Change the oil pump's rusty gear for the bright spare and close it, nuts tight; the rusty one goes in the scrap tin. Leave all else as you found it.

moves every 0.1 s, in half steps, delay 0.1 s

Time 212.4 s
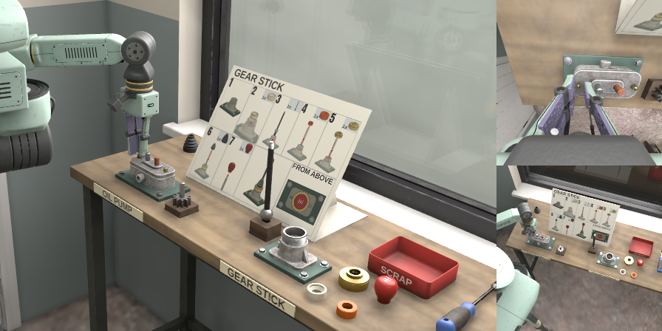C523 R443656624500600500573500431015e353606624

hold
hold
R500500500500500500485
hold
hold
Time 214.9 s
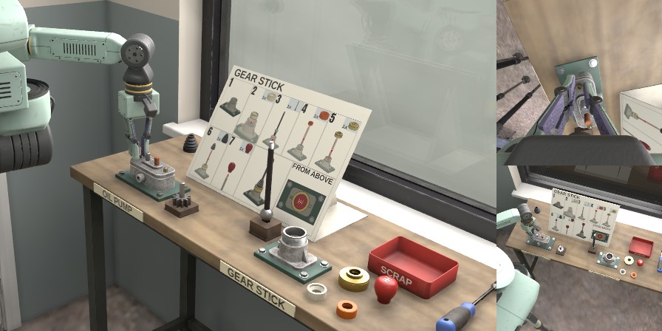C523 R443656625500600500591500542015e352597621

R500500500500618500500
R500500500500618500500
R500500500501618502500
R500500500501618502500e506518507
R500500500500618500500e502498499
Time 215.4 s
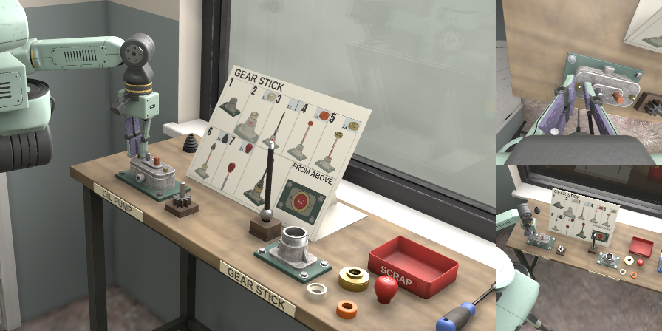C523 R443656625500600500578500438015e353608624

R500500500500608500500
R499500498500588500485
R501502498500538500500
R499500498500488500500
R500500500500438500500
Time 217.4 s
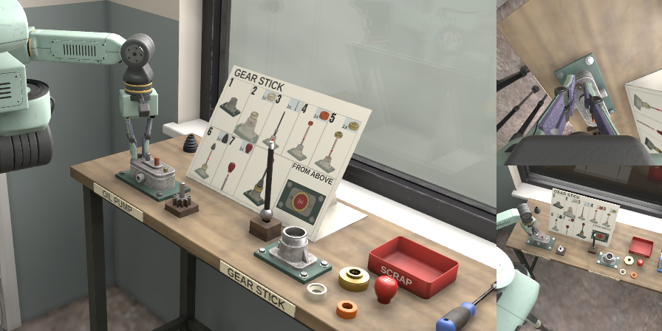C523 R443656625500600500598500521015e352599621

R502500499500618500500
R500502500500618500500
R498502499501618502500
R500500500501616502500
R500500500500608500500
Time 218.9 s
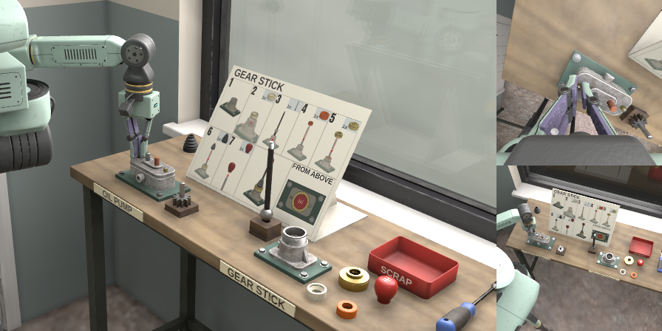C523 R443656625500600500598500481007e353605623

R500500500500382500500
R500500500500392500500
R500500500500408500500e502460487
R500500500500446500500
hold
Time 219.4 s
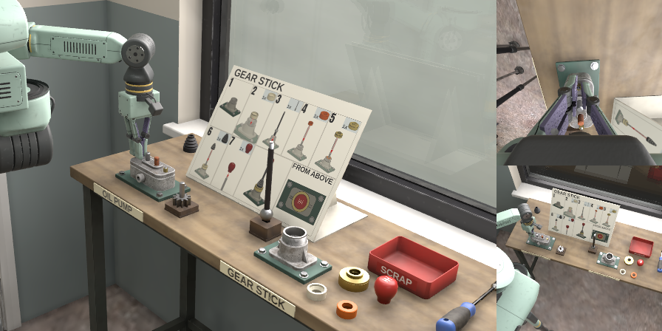C523 R443656625500600500572500570006e353595620

hold
hold
R499500498500512500510
R499500498500530500508
R499502498500566500500
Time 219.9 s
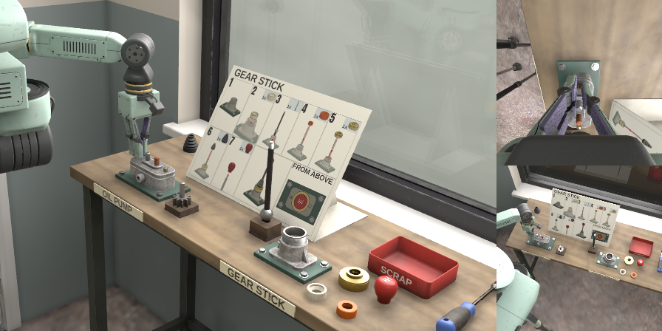C523 R443656625500600500574500567010e352594620

R500500500500600500500
R500500500500616500500
R500500500501616502500
R500500500501616502500
R500502500500620500500
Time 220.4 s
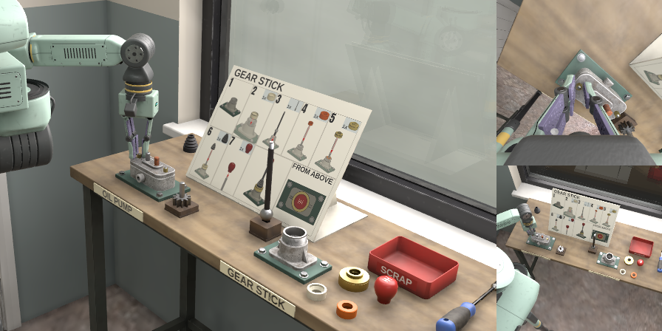C523 R443656624500600500598500479015e353604623

R500502500500620500500
R500500500500616500500
R500500500501604502500
R500500500500582500485e507514504
R499500498500538500500
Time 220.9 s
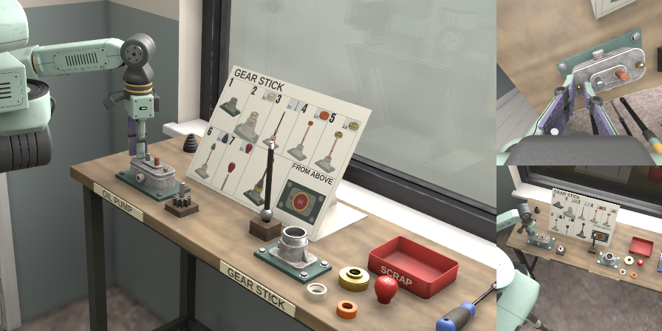C523 R443656625500600500531500405015e354614625

R499500498500488500500
R501500498500438500500
R502500499500400500500
R502500499500384500500
R501500502500380500500
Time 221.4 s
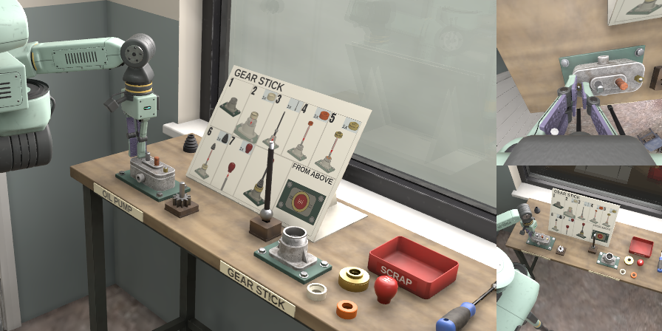C523 R443656624500600500568500427007e354611625

R501500502500382500500
R501500502500382500500
R501500502500380500500
R500500500500386500500
R500500500500396500500e497454484
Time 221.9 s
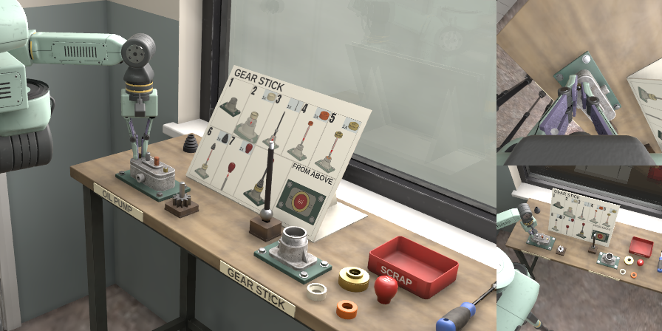C523 R443656625500600500596500529006e353601622

R500500500500418500510
R500500500500460500508
R499500498500510500500
R498500499500562500500
R498500501500600500500
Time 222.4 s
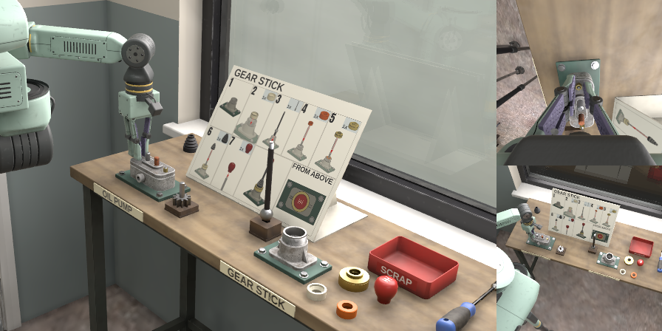C523 R443656624500600500580500560015e353595620

R500500500500616500500
R502500499500618500500
R502500499500620500500
R500500500500620500500
R500502500500620500500
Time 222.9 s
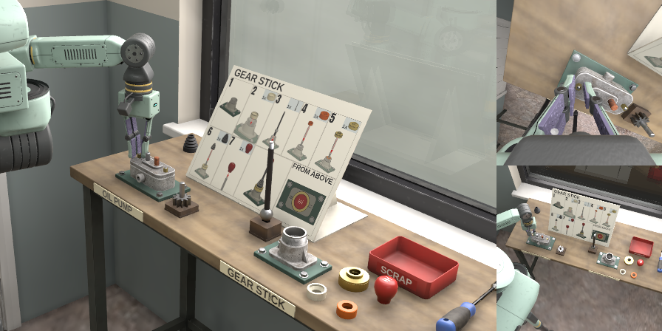C523 R443656625500600500590500457015e353606623

R500500500500614500500
R500500500501604502500
R500500500502582499485
R499500498500538500500
R499500498500490500500
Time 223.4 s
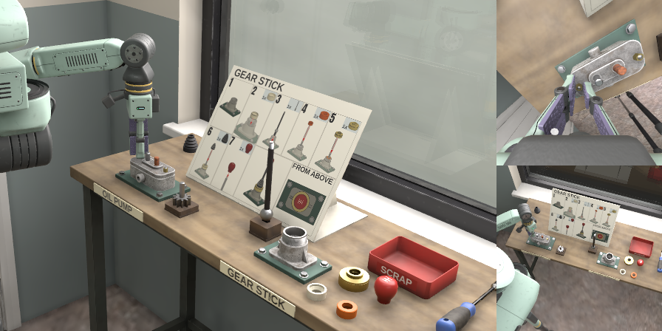C523 R443656625501600500522500402013e355615626

R502500499500438500500
R502500499500400500500e496464493
R502500499500382500500
R500500500500380500500
R501500502500382500500
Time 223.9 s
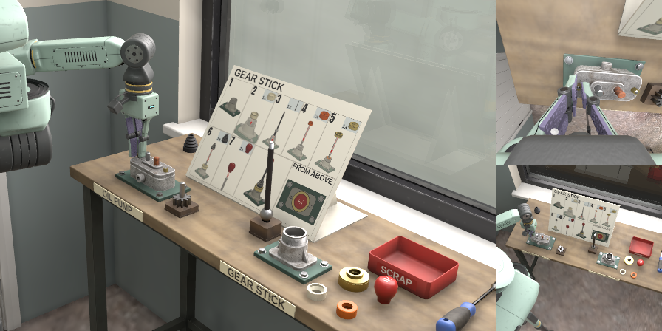C523 R443656624500600500583500444007e354609624

R501500502500382500500
R501500502500382500500
R501500502500384500500
R500500500500396500500
R500500500500418500510e500464487
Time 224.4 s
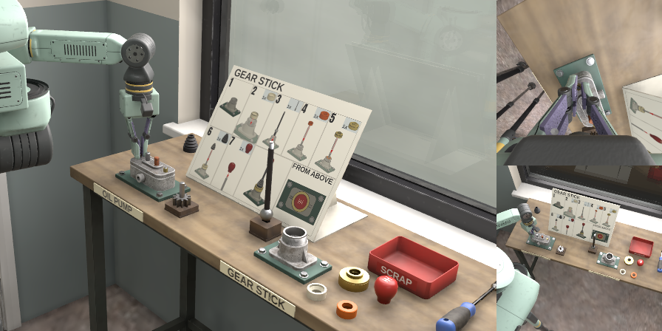C523 R443656625500600500588500547007e353599622

R500500500500462500507
R499500498500512500500
R498500499500562500500
R500500500500600500500
R500500500500616500500
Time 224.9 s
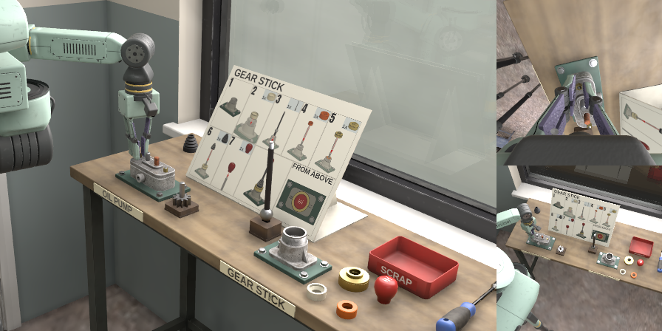C523 R443656625500600500590500544014e352597621

R500500500500620500500
R500500500500620500500
R500502500500620500500
R500502500500620500500e509526508
R500500500501616502500e502490499
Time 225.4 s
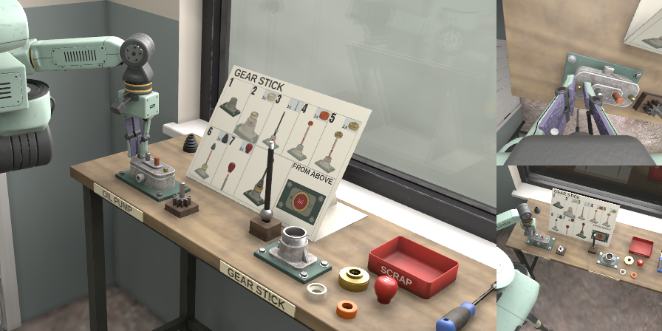C523 R443656625500600500579500438014e353609624

R500500500501602502500
R499500498500582500486
R502500499500538500500
R500500500500490500500
R500500500500438500500e496474493
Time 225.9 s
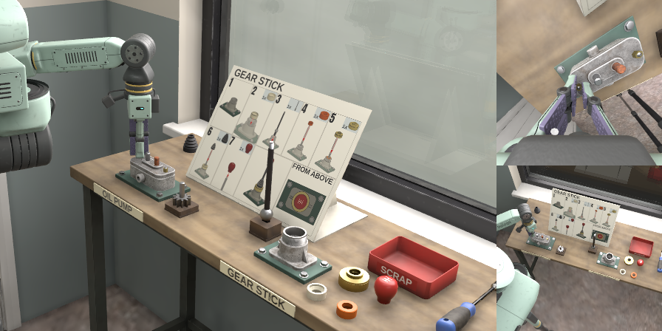C523 R443656624500600500524500403008e354611625

R502500499500400500500
R502500499500384500500
R501500502500384500500
R501500502500380500500
R501500502500380500500
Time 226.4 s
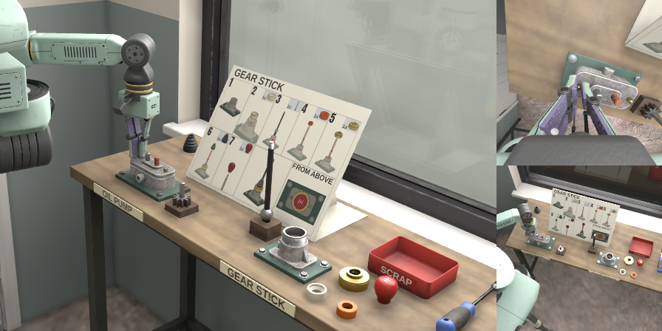C523 R443656624500600500593500462007e353602622

R500500500500380500500
R500500500500384500500
R500500500500396500500e501486496
R500500500500416500500
R500500500500450500500e502496499
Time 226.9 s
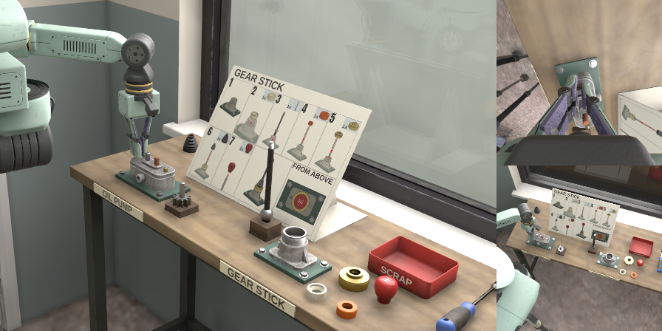C523 R443656625500600500579500561006e352593619

R500500500500482500500
hold
hold
R499500498500510500510
R499500498500528500508
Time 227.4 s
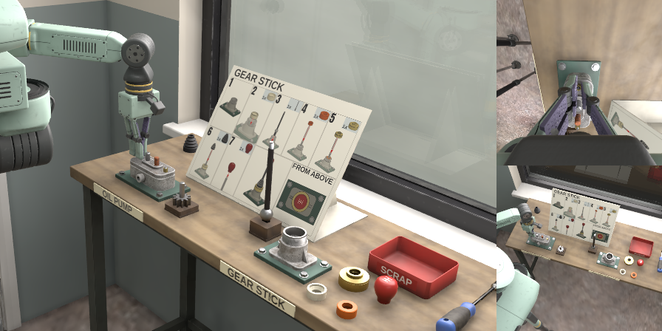C523 R443656625500600500570500571007e352593619

R499500498500566500500
R500500500500600500500
R500500500500614500500
R500500500501616502500
R500500500501620502500
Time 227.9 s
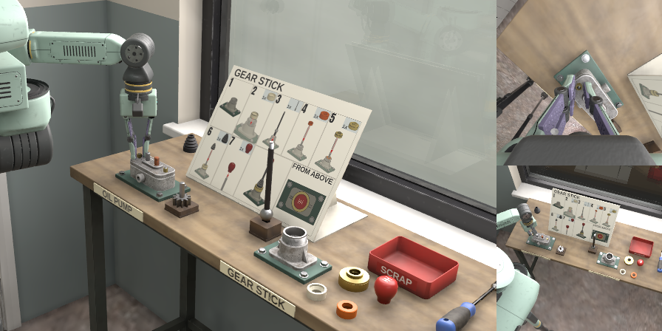C523 R443656624500600500600500501015e352601622

R500500500500620500500
R500500500500620500500
R500500500500618500500
R500502500500604500500
R500500500500582500486
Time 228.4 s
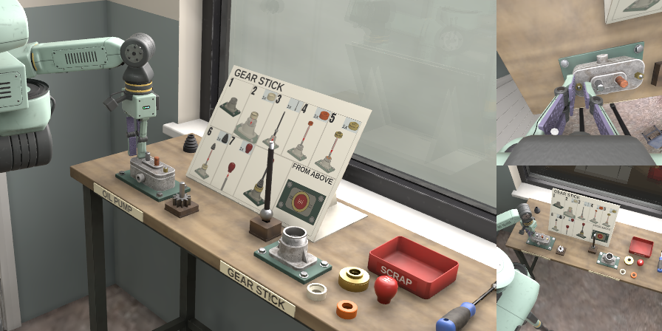C523 R443656625500600500547500412015e354612625

R499500498501538502500
R501500498500488500500
R502500499500438500500
R502500499500400500500e493462492
R502500499500386500500
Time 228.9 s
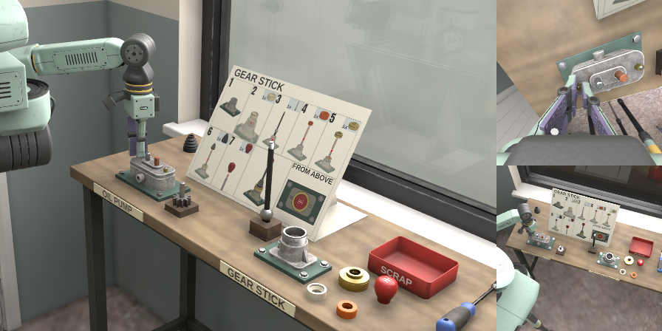C523 R443656624500600500551500414007e354613625

R501500502500382500500
R501500502500382500500
R501500502500380500500
R501500502500380500500
R501500502500382500500
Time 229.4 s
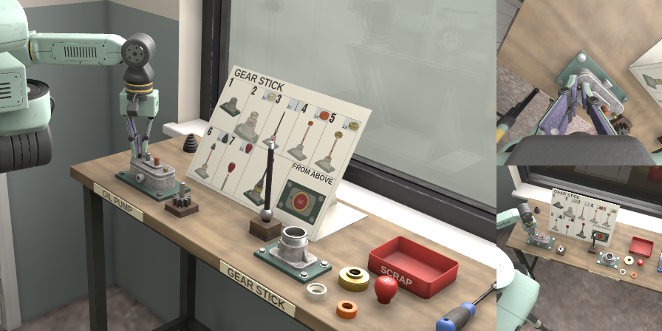C523 R443656625500600500600500508007e353602622

R500500500500398500500
R500500500500416500510
R500500500500462500508
R499500498500512500500
R499500498500562500500
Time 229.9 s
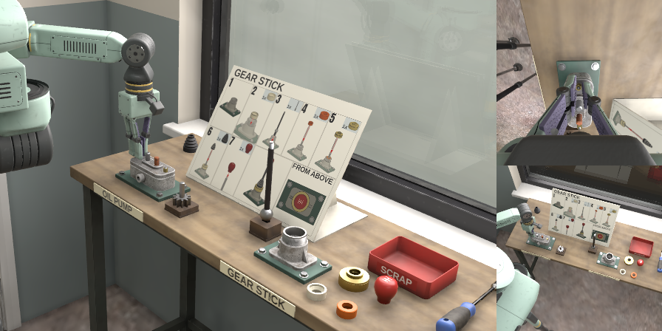C523 R443656625500600500574500568013e353594620

R498500501500600500500
R500500500500616500500e502536512
R500500500500618500500
R500500500500618500500
R500500500500618500500
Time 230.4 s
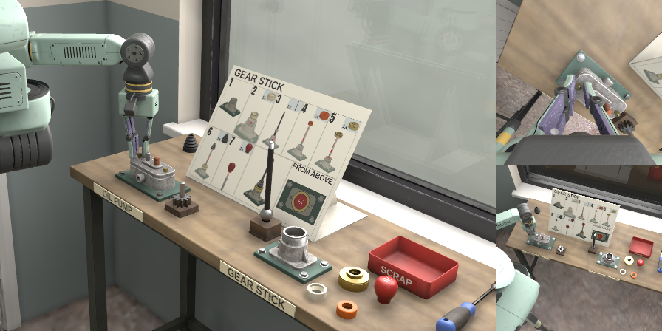C523 R443656625500600500598500478015e353603622

R500500500500618500500
R500500500502614499500
R500502500500604500500
R500500500501582502485
R501500498501536502500
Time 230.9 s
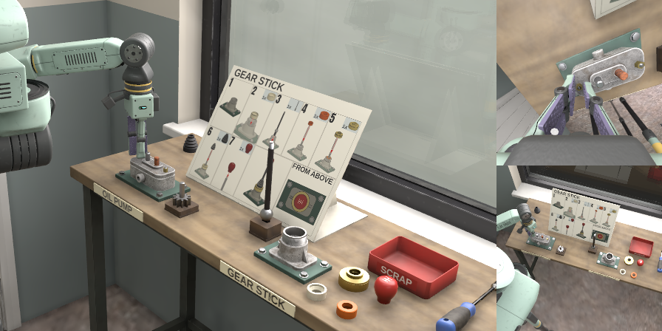C523 R443656625500600500531500405015e354614625

R501500498500488500500
R500500500500438500500
R502500499500400500500
R502500499500382500500e493456490
R501500502500382500500
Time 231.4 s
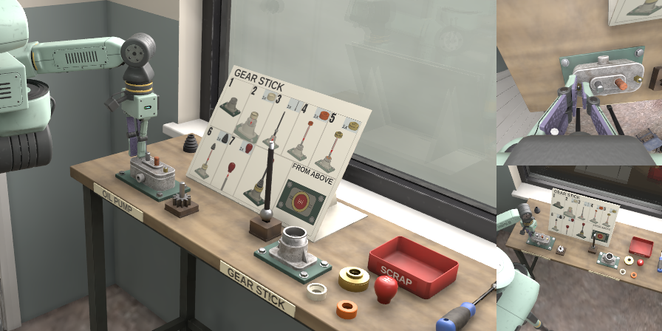C523 R443656624500600500568500427007e354611625

R501500502500380500500
R501500502500382500500
R501500502500380500500
R500500500500386500500
R500500500500400500500
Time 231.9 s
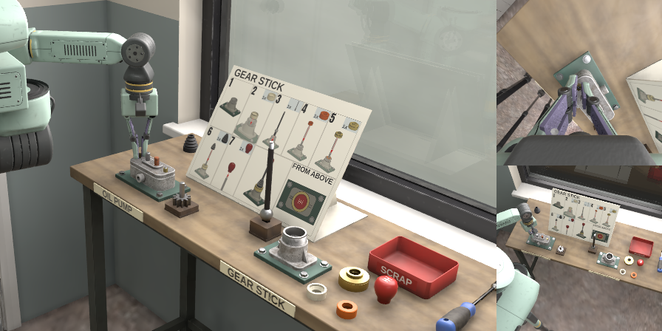C523 R443656625500600500596500530006e353600622

R500500500501420502510
R500500500501464502508
R499500498500510500500
R498500499500562500500
R498500501500600500500
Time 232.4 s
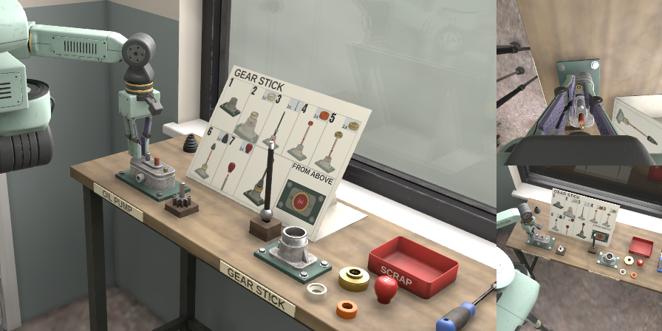C523 R443656624500600500580500559015e353595620

R500500500500614500500
R500500500500620500500
R502500499500618500500
R502502499500616500500e505530509
R500500500500618500500
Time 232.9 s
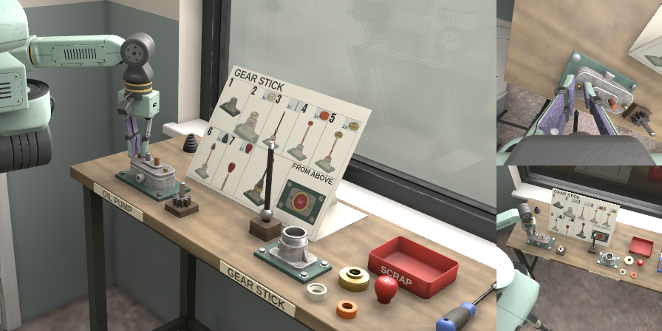C523 R443656624500600500591500458015e353606623

R498500501500618500500
R500500500500606500500
R500500500501582502485
R501500498501536502500
R501500498500488500500
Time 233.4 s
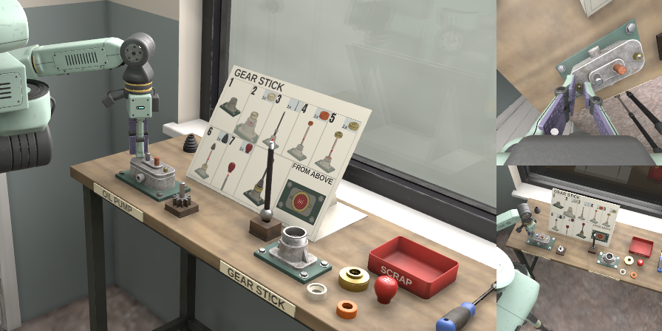C523 R443656625500600500523500403012e354614625

R500500500500438500500
R502500499500400500500
R502500499500384500500
R501500502500380500500
R501500502500384500500
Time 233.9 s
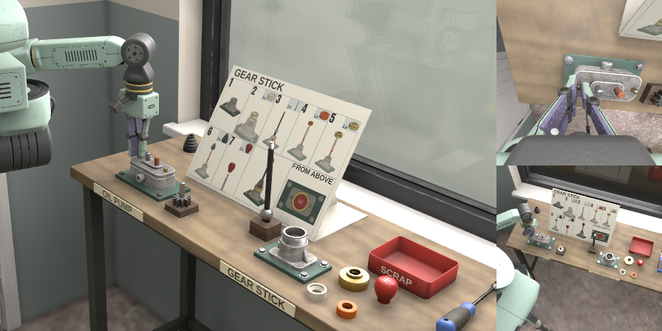C523 R443656624500600500583500444007e354609624

R501500502500382500500
R501500502500380500500
R500500500500382500500
R500500500500398500500e497456484
R500500500500416500500
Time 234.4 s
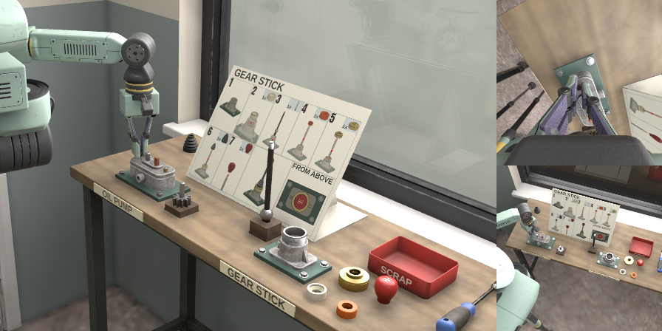C523 R443656625500600500588500547006e353599621

R500500500500450500500
hold
hold
hold
R499500498500512500510
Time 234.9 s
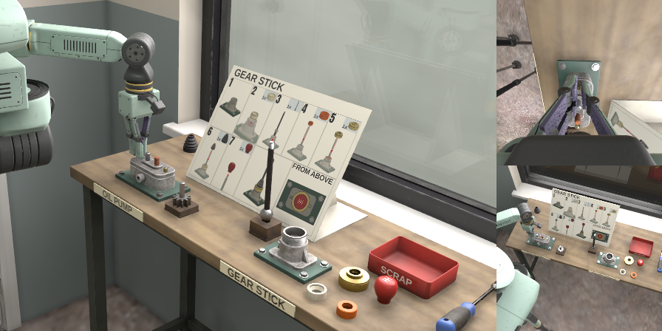C523 R443656625500600500570500572006e353593619

R499500498500530500508
R499500498500564500500
R499500498500598500500
R499500498500616500500
R499500498500620500500
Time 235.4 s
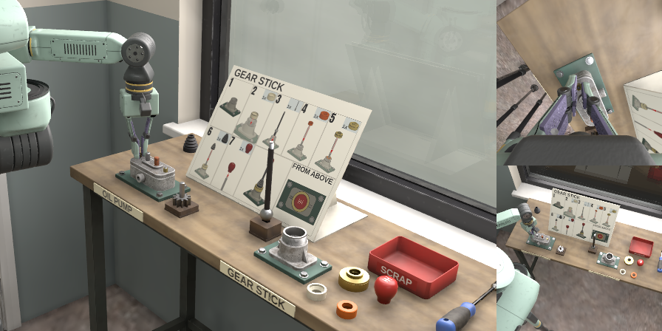C523 R443656625500600500597500523010e353599621

R500500500500618500500
R500502500500618500500
R501500502500620500500
R498500501501618502500
R500500500501604502500
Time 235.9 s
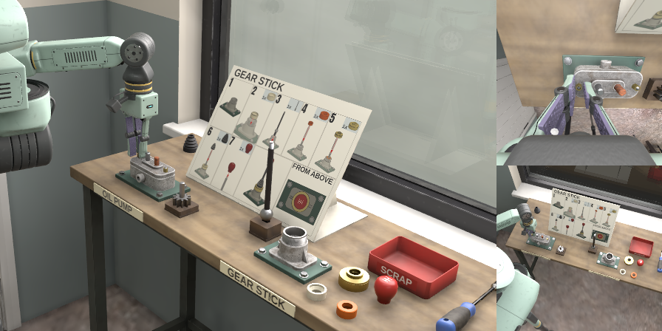C523 R443656625500600500563500422015e354611625

R502500499500580500485e506516505
R499500498500536500500
R499500498500490500500
R500500500500438500500
R500500500500400500500
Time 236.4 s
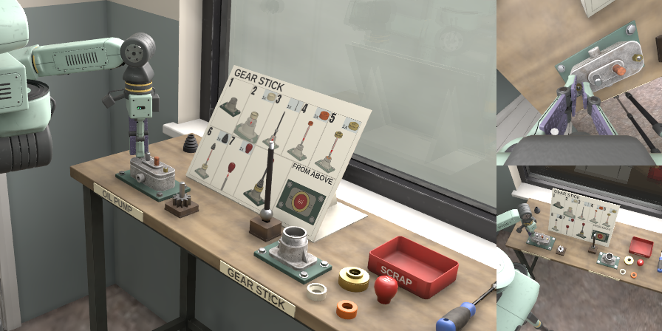C523 R443656624500600500533500406009e354614625

R500500500500384500500
R501500502500380500500
R501500502500382500500
R501500502500384500500
R501500502500384500500
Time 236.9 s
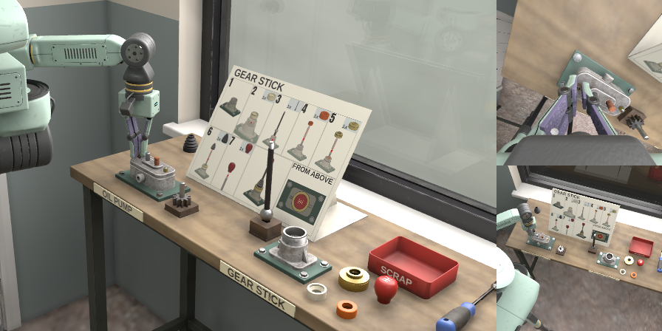C523 R443656625500600500599500486007e353605623

R500500500500384500500
R500500500500396500500e500456485
R500500500500418500510
R500500500500464500507
R499500498500510500500
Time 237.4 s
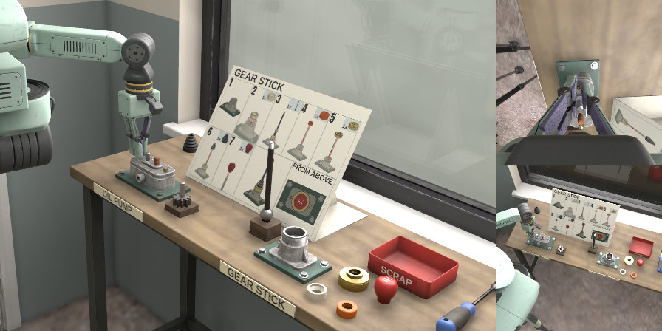C523 R443656625500600500573500569009e353595620

R499500498500562500500
R500500500500600500500
R500500500500616500500
R500500500500618500500
R500500500500620500500
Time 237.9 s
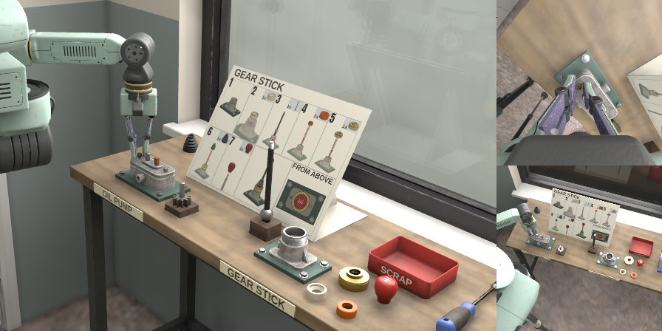C523 R443656625500600500600500502014e352602622

R500500500501622502500
R500500500501618502500e507522508
R500502500500614500500e499494498
R500500500500602500500
R500500500500580500486
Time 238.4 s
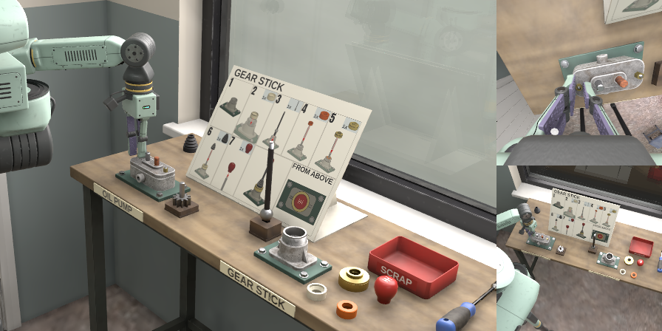C523 R443656625500600500546500411014e353609624

R500500500500538500500
R499500498500490500500e501488498
R499500498500438500500
R502500499500400500500
R502500499500382500500
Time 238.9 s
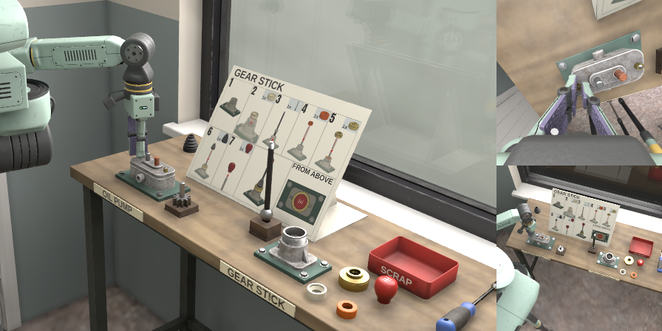C523 R443656624500600500551500414007e353608624

R501498502500382500500
R501498502500384500500
R501498502500382500500e502452485
R501498502500382500500
R500498500500382500500
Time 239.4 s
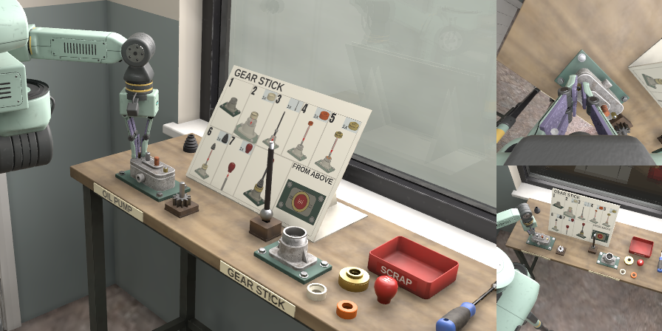C523 R443656625500600500600500507006e353597621

R500498500500396500500e501492498
R500498500500418500510
R500498500500464500508
R499498498500510500500
R499500498500562500500
